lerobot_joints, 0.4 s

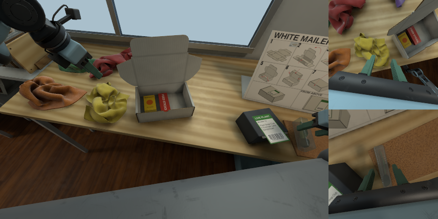R joints 91 109 -84 117 77 -57 44, 332 -584 842, 23 -12 -97, -49 -87 0, 50. L joints 120 42 -79 98 87 -83 13, 578 177 1006, 26 -21 -94, -68 -73 -3, 44. Torso joints 389. Base. Camera 192 -10 1283, 58 -8 -81, -14 -99 0
{"right_j1.pos": 91.2, "right_j2.pos": 108.5, "right_j3.pos": -84.5, "right_j4.pos": 117.4, "right_j5.pos": 77.2, "right_j6.pos": -56.9, "right_j7.pos": 44.4, "right_grip.pos": 46, "left_j1.pos": 120.4, "left_j2.pos": 42.2, "left_j3.pos": -79.1, "left_j4.pos": 98.2, "left_j5.pos": 87.5, "left_j6.pos": -83.5, "left_j7.pos": 12.8, "left_grip.pos": 40, "t1.pos": 389.5, "forward.pos": 0.0, "left.pos": 0.0, "turn_left.pos": 0.0}

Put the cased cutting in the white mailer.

{"right_j1.pos": 88.4, "right_j2.pos": 105.8, "right_j3.pos": -88.4, "right_j4.pos": 115.3, "right_j5.pos": 73.2, "right_j6.pos": -51.0, "right_j7.pos": 47.1, "right_grip.pos": 46, "left_j1.pos": 120.4, "left_j2.pos": 42.2, "left_j3.pos": -79.1, "left_j4.pos": 98.2, "left_j5.pos": 87.5, "left_j6.pos": -83.5, "left_j7.pos": 12.8, "left_grip.pos": 40, "t1.pos": 389.5, "forward.pos": 0.0, "left.pos": 0.0, "turn_left.pos": 0.0}
